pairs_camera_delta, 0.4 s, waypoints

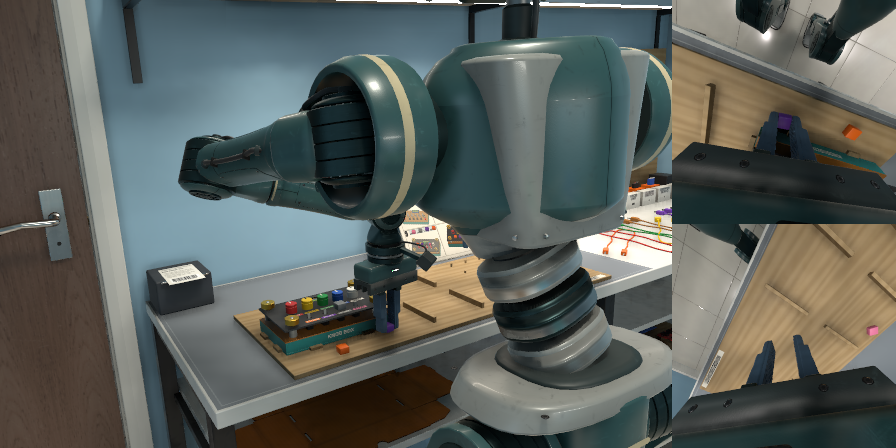R 288 36 1151, 6 97 23, -97 0 26, 27. L 93 179 1005, 5 97 24, -80 18 -57, 17. Base. Camera 448, -6 -97 -24

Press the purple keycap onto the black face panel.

R: position x=+0 y=+0 z=+0 rotation rx=-0.1 ry=+0.0 rz=+0.1 | L: position x=-17 y=-61 z=-14 rotation rx=-0.7 ry=-9.7 rz=-2.7 grip=-17 | base forward=+0 left=+0 turn_left=+0.0
